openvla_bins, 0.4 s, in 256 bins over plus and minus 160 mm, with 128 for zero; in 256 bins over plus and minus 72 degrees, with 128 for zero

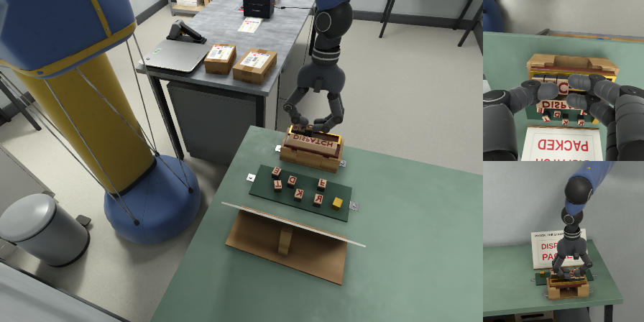R 188 -94 717, -1 76 65, 94 24 -26, 11, tips 0 -18 159, 15 15 160, -15 15 160. Base. Camera 589, -5 -64 -76

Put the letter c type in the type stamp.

125 132 127 142 132 124 0 128 128 128 128 128 128 128 128 128 128 128 128
